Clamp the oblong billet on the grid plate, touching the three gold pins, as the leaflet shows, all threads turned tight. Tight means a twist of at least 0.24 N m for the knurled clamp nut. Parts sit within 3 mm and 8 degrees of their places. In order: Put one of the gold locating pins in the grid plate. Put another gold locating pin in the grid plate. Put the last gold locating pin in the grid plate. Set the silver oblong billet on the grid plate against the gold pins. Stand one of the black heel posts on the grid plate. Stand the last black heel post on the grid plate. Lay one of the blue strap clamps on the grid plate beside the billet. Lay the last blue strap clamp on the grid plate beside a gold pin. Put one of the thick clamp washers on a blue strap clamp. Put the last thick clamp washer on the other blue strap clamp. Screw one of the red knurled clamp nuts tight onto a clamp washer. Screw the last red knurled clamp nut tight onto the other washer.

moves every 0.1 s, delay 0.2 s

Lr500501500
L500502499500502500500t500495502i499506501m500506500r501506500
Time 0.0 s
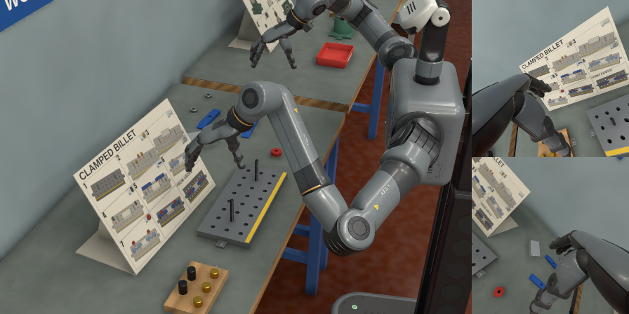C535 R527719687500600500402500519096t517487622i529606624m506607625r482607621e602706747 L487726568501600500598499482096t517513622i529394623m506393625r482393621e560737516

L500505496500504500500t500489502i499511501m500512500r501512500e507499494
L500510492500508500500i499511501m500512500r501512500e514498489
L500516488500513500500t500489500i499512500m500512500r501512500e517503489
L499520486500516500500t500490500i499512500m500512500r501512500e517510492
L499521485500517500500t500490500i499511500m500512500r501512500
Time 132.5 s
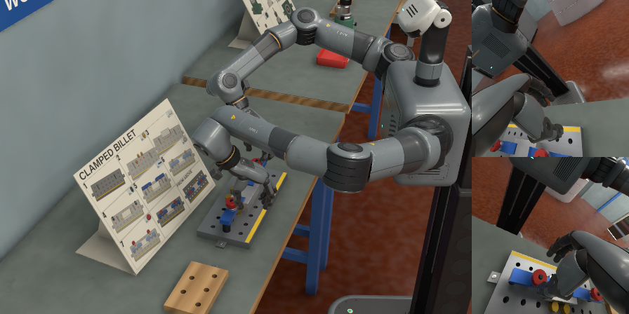C535 R516761636500600499579499439053t516513624i527583625m506582624r484580621e552697709 L510760569500600500401500485046t517485623i526422624m506422625r485422621e556698522

R524470492
R517479494
R510487496
R504494499 L499500501
hold
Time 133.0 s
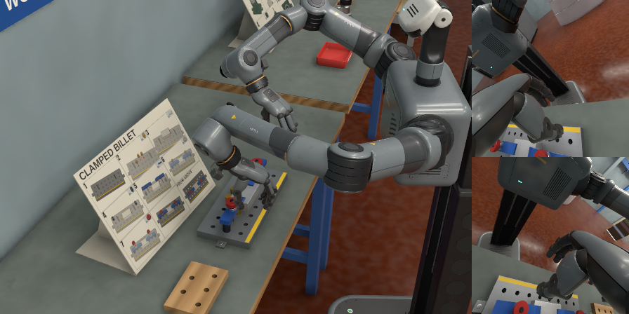C535 R528744631500600499579500439052t516512624i527581624m506581624r484581621e557688712 L510760569500600500401500485046t517485623i526422624m506422625r485422621e556698522

R500500500
hold
L501500499
hold
hold
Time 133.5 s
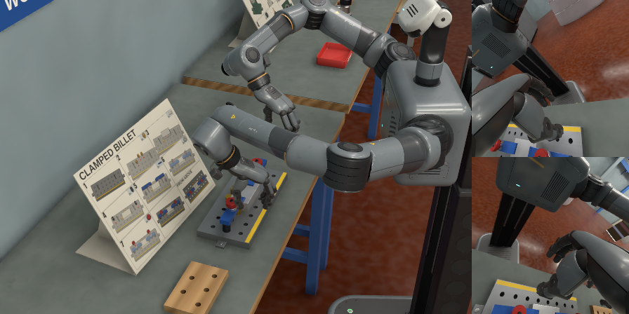C535 R529742631500600499579499439052t516512624i527581624m506581624r484581621e558687712 L509760570500600500401500485046t517485623i526422624m506422625r485422621e556698522

hold
hold
hold
hold
hold
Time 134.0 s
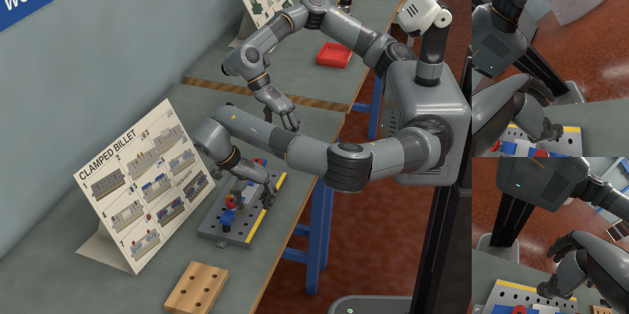C535 R529742631500600499579499439052t516512624i527581624m506581624r484581621e558688712 L510760569500600500401500485046t517485623i526422624m506422625r485422621e556698522

hold
hold
hold
hold
hold
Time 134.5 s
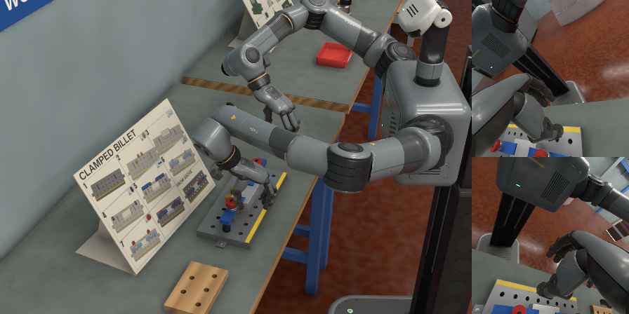C535 R529742631500600499579499439052t516512624i527581624m506581624r484581621e558688712 L510760569500600500401500485046t517485623i526422624m506422625r485422621e556698522

done
